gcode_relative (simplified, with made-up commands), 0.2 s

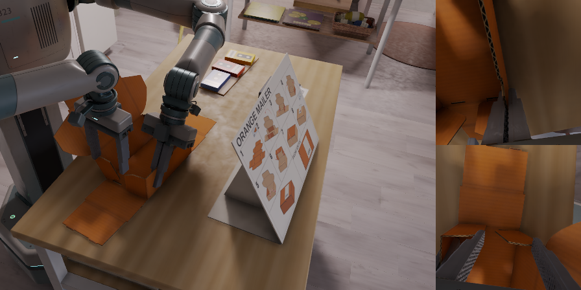R 564 -101 89, -4 0 -100, -99 -16 4, 78. L 661 -43 36, 7 -47 -88, 99 17 -1, 2. Base. Camera 1171 -490 768, -44 60 -67, 78 63 6

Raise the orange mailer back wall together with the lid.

T1 G91 G1 X12.5 Y1.9 Z-2.1 A2.1 B-0.6 C0.0 S76.4
T2 G91 G1 X0.0 Y0.0 Z0.0 A0.0 B0.0 C0.0 S0.0
